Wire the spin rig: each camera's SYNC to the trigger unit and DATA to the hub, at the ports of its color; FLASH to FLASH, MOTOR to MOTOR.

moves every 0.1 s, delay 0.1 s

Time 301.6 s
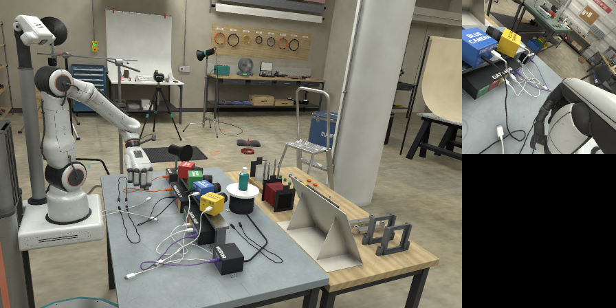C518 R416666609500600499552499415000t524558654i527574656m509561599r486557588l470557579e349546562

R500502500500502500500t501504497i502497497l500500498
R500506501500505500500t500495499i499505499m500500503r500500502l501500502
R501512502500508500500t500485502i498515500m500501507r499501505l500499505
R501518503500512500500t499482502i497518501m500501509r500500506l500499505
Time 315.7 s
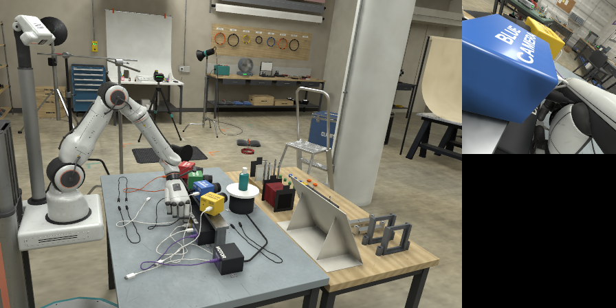C518 R463700605511599497531494405001t521550655i526581658m509564589r486562579l469560572e389560595

R497499497
hold
R498499498500500500500
hold
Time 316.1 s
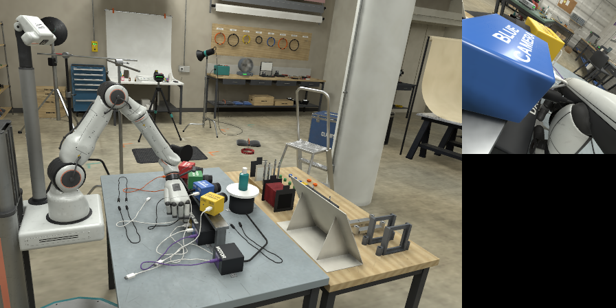C518 R463700605510599497532494405001t522549655i526581658m509564589r486562579l469560572e389560595

hold
hold
Rt506525486i505475483m500500501r499499500
Rt504514492i502487490m500499506r500497504l502497503
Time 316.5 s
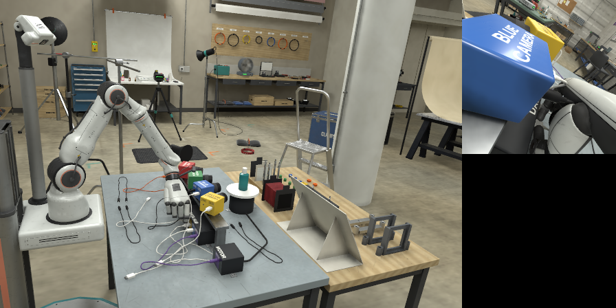C518 R463700605511599497532494405002t522549655i526581658m509564589r486561580l469560572e389560595

Rt503499499i500503497m500499508r500497510l501497508
Rt502493500i499510499m500497509r500498508l501497510
Rt502491501i499512499m500497507r500499505
Rt501492501m500498506r500500503l501499505
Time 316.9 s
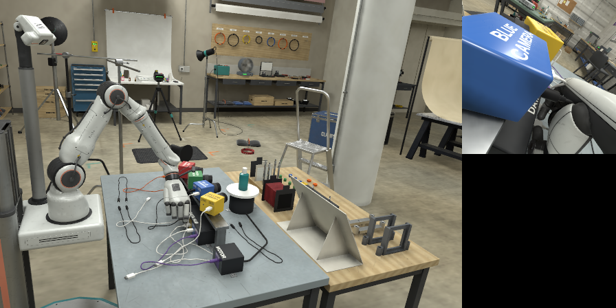C518 R462700604511599497532494405010t524544655i525589656m509560599r486558589l469556582e388560595

Rt500497500i499503500m499502506r500500503
Rt500500499r500500503
Ri500499501r500500503
Rt500501500r500499502
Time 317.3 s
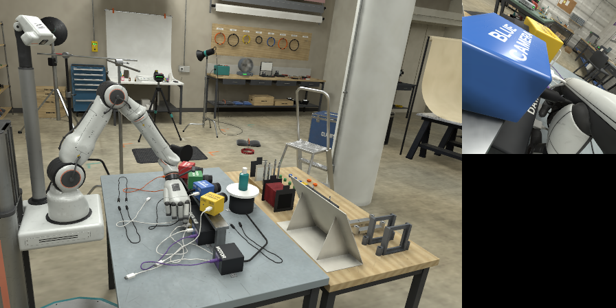C518 R462700604511599497532494405015t525541654i524593657m508562605r486558593l470555585e388560595

R499496499i500498500m500500501
R497489498
R492482496
R484477493t499501500
R481477490
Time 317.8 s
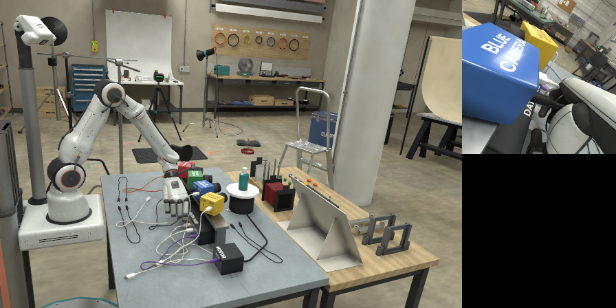C518 R460695604511599497532494405014t525541655i524592657m509562605r486557593l470555585e383556591

R483481491
R488488494
hold
R499499499
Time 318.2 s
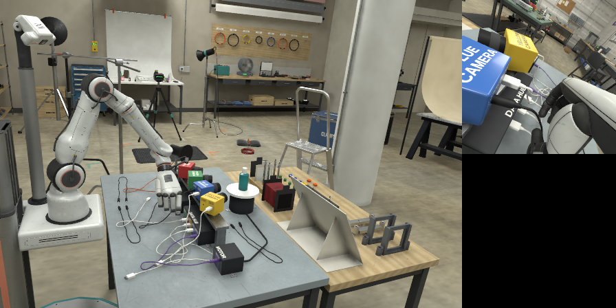C518 R453688601511599498532494405013t524542655i524592657m509562605r486557593l470555585e376552586

R500500499
hold
R497500502500498500500
R492500509500495501500
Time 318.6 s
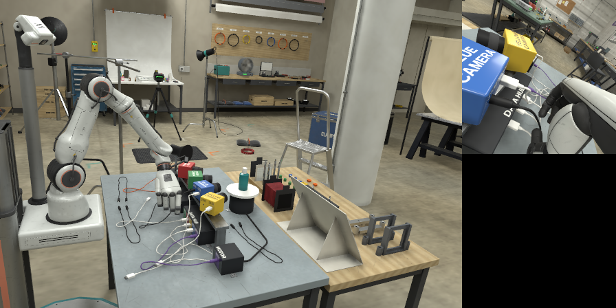C518 R453688601511599497532494405013t524542655i524592657m509562605r486557593l470555585e376552586

R484500517500490501500
R478500524501486501500
R473501529501484502500
R472501531500483502500
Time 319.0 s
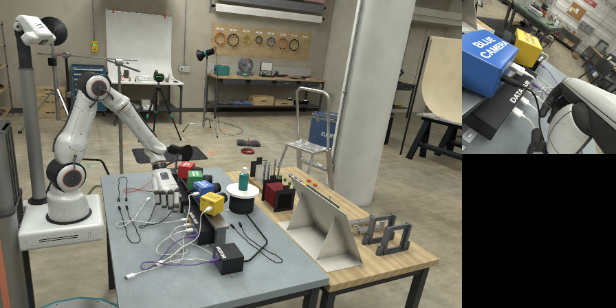C518 R446688610510600499547495412013t524542655i524592657m509562605r486557593l470555585e371551587

R472500531500482502500
R473499531501482502500
R473500531501482503500
R472500532501482503500
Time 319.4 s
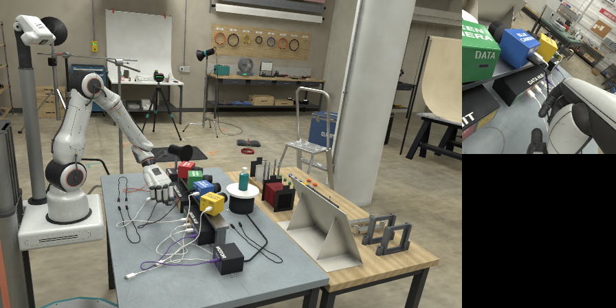C518 R435689624508600500569495428013t524542655i524592657m509562605r486557593l470555585e365550587

R473500531500483503500
R473501530500483503500
R473503531500482503500
R473506531500482503500
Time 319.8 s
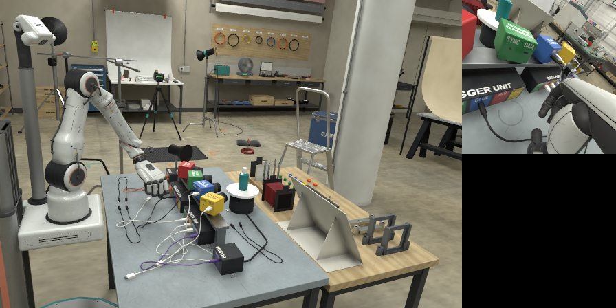C518 R423689639504600501586497448013t524542655i524592657m509562605r486557593l470555585e361550589

R474509531500483502500
R474512531500483502500
R476514528500484503500
R482512521501488502500
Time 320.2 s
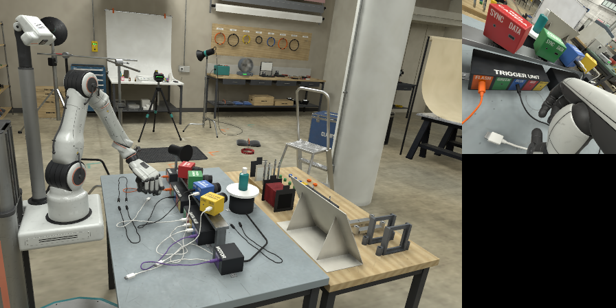C518 R411694653502600500596498472013t524542655i524592657m509562605r486557593l470555585e359551595

R489507513501493501500
R495502505501496501500
hold
hold
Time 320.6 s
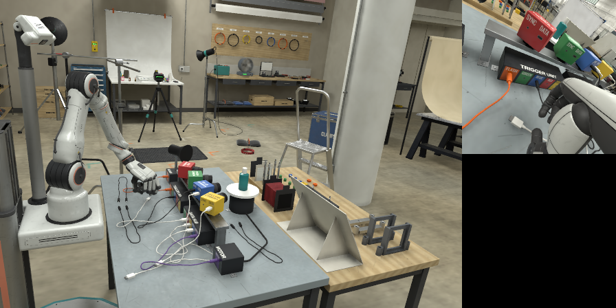C518 R407697659501600500598499482013t524542655i524592657m509562605r486557593l470555585e359552597

hold
R501506505500501500500
R501513511
R501518514500501500500
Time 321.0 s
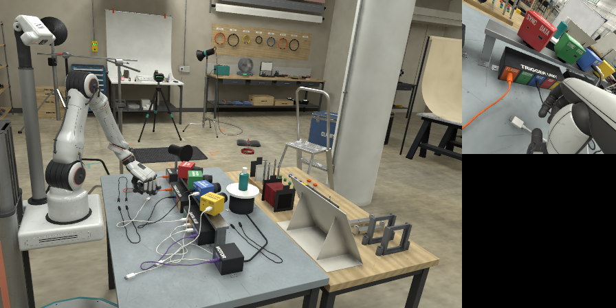C518 R408699660500600500598500481013t524542655i524592657m509562605r486557593l470555585e360554601

R502518513
R501515508
R500512503
R500509500
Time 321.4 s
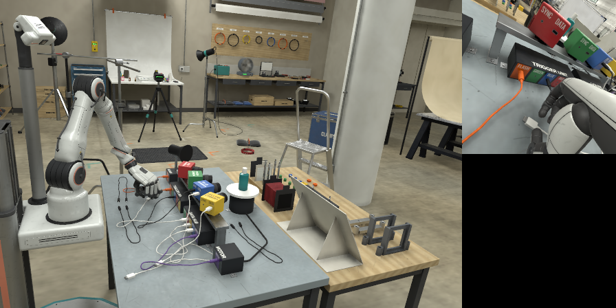C518 R408706665500600500598500481013t524542655i524592657m509562605r486557593l470555585e361558609

R500508499
hold
R500501499
Ri500500501
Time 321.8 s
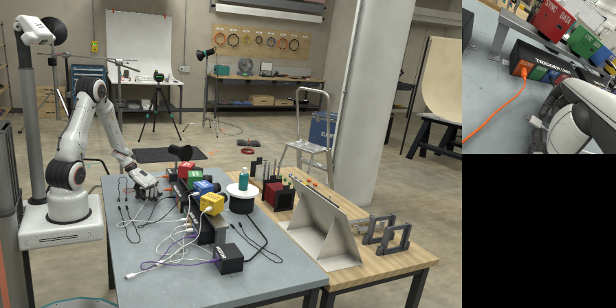C518 R409709665501600500598499481013t524542655i525591656m509562605r486557593l470555585e362559610

hold
R499501499500500501500t500502500i500498501
Rt500504500i500496501
hold
Rt500504500i500495501
